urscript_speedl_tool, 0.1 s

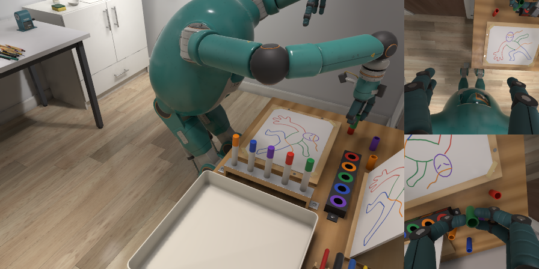R 453 528 763, 3 100 4, 72 -5 70, 10, tips 0 -16 129, 12 12 131, -12 11 131. L 353 297 1029, 0 100 0, -51 0 -86, 126, tips 0 75 145, 12 -74 147, -12 -74 147. Base. Camera 1424, -1 60 80, 100 1 0

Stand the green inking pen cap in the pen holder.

speedl(in_tool([-0.089, -0.214, 0.000, -0.07, 0.00, 0.00]), a=5) # right
rq_move(255) # right
set_thumb([0.000, 0.000, 0.000]) # right
set_index([0.000, 0.000, 0.000]) # right
set_middle([0.000, 0.000, 0.000]) # right
speedl(in_tool([0.000, 0.000, 0.000, 0.00, 0.00, 0.00]), a=5) # left
rq_move(0) # left
set_thumb([0.000, 0.000, 0.000]) # left
set_index([0.000, 0.000, 0.000]) # left
set_middle([0.000, 0.000, 0.000]) # left
set_base([0.000, 0.000, 0.00])
